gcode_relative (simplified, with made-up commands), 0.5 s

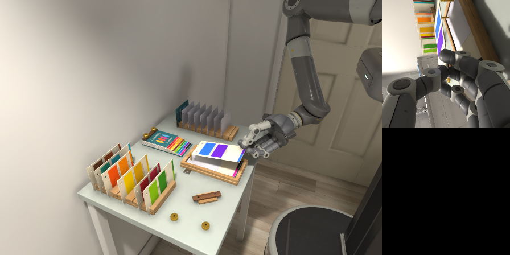R 452 161 91, 70 63 -34, -32 -15 -94, 0, tips 0 -8 174, 30 -2 173, 0 11 178, -30 -3 173. Base. Camera 369 869 599, 32 -79 -53, -93 -37 -1

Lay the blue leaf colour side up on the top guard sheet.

G91 G1 X16.4 Y-0.9 Z-5.0 A0.3 B-0.8 C-0.9 S0.0
